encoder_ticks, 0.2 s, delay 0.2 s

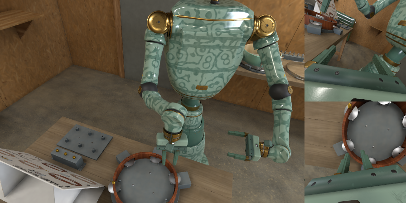R joints 33 9 -21 89 57 -125 -116, 526 -185 940, 24 -1 -97, 0 -100 1, 32. L joints 37 26 -60 44 -74 107 -150, 383 120 885, -28 -96 -7, -95 26 15, 110. Torso joints 431. Base. Camera 953 -275 1590, -77 2 -63, -1 100 4
2420,2145,1814,3058,2696,622,729,32,2467,2346,1371,2548,1202,3266,346,110,431,0,0,2048

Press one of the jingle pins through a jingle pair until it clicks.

2341,2261,1910,3143,2711,658,707,32,2467,2347,1371,2549,1202,3265,347,110,431,0,0,2048
